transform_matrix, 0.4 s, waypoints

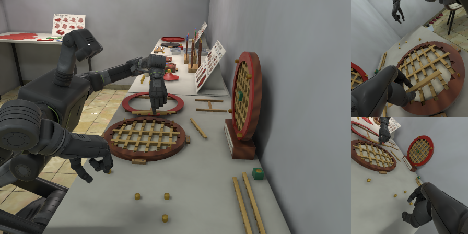R 403 -466 153, 13 11 -98, 75 63 17, 16, tips 15 25 124, 15 69 125, 7 43 74, -10 41 66, -21 39 60. L 482 83 80, 2 -5 -100, -13 99 -5, 1, tips 15 -35 124, 16 -57 126, 7 -45 63, -10 -42 56, -22 -42 51. Base. Camera 593 -975 547, -1 91 -42, 100 3 4
right matrix: -0.644 0.753 0.134 0.403 0.765 0.635 0.111 -0.466 -0.001 0.174 -0.985 0.153; gripper: 0.016; thumb: 0.015 0.025 0.124; index: 0.015 0.069 0.125; middle: 0.007 0.043 0.074; ring: -0.010 0.041 0.066; little: -0.021 0.039 0.060
left matrix: -0.992 -0.129 0.017 0.482 -0.130 0.990 -0.047 0.083 -0.011 -0.049 -0.999 0.080; gripper: 0.001; thumb: 0.015 -0.035 0.124; index: 0.016 -0.057 0.126; middle: 0.007 -0.045 0.063; ring: -0.010 -0.042 0.056; little: -0.022 -0.042 0.051
base: 0.000 0.000 0.000

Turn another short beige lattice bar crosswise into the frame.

right matrix: -0.652 0.747 0.133 0.403 0.759 0.642 0.109 -0.466 -0.004 0.172 -0.985 0.153; gripper: 0.015; thumb: 0.016 0.024 0.124
left matrix: -1.000 -0.008 -0.002 0.458 -0.008 0.999 -0.051 0.080 0.002 -0.051 -0.999 0.044; thumb: 0.016 -0.045 0.121; index: 0.018 -0.048 0.122; middle: 0.007 -0.045 0.062; little: -0.022 -0.042 0.050
